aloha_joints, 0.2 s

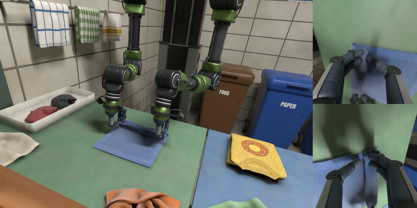R joints -16 -3 107 -5 -87 -164, 404 -119 832, -39 0 -92, -92 0 39, 16, tips 0 -17 145, 12 16 146, -12 16 147. L joints -22 -4 111 -9 -84 -159, 410 93 847, -28 0 -96, 96 0 -28, 7, tips 0 12 145, 12 -11 146, -12 -12 146. Torso joints 656. Base. Camera 1011 264 1273, -86 -29 -43, -36 93 8
[-0.377, -0.078, 1.934, -0.149, -1.469, -2.778, 0.05, 0.000, 0.012, 0.145, 0.012, -0.011, 0.146, -0.012, -0.012, 0.146, -0.288, -0.054, 1.864, -0.085, -1.521, -2.861, 0.12, 0.000, -0.017, 0.145, 0.012, 0.016, 0.146, -0.012, 0.016, 0.147, 0.656, 0.000, 0.000, 0.000]

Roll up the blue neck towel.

[-0.432, -0.184, 2.052, -0.238, -1.338, -2.718, 0.06, 0.000, 0.012, 0.145, 0.012, -0.012, 0.146, -0.012, -0.012, 0.146, -0.288, -0.054, 1.863, -0.085, -1.520, -2.861, 0.12, 0.000, -0.017, 0.145, 0.012, 0.016, 0.146, -0.012, 0.015, 0.146, 0.656, 0.000, 0.000, 0.000]
